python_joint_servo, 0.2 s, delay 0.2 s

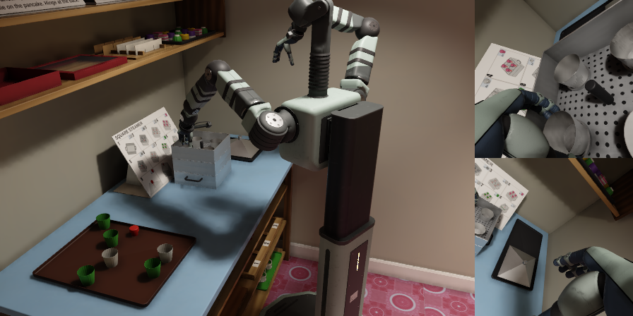R joints 170 39 64 108 83 -32 -27, 401 -204 518, -1 0 -100, 100 0 -1, 81, tips 13 -10 103, 18 89 104, 3 90 105, -11 90 102. L joints 123 -4 -3 83 -12 -3 -9, 636 148 165, 1 0 -100, -96 29 -1, 59, tips 13 -3 105, 20 -75 105, 5 -75 106, -9 -34 56. Torso joints 777. Base. Camera -771 1059 863, 69 -59 -42, -66 -75 -3
right.servo_j([2.965, 0.677, 1.114, 1.877, 1.450, -0.559, -0.469])
right.gripper.move(0.081)
right.move_thumb(0.013, -0.010, 0.103)
right.move_index(0.018, 0.089, 0.104)
right.move_middle(0.003, 0.090, 0.105)
right.move_ring(-0.011, 0.090, 0.102)
left.servo_j([2.152, -0.066, -0.046, 1.451, -0.215, -0.052, -0.158])
left.gripper.move(0.059)
left.move_thumb(0.013, -0.003, 0.105)
left.move_index(0.020, -0.075, 0.105)
left.move_middle(0.005, -0.075, 0.106)
left.move_ring(-0.009, -0.034, 0.056)
torso.move(0.777)
base.move(0.000, 0.000, 0.000)

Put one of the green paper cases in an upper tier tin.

right.servo_j([2.965, 0.675, 1.115, 1.877, 1.450, -0.560, -0.468])
left.servo_j([2.303, -0.012, -0.088, 1.559, -0.256, -0.104, -0.197])
left.move_thumb(0.013, -0.004, 0.105)
left.move_index(0.020, -0.074, 0.105)
left.move_middle(0.005, -0.074, 0.105)
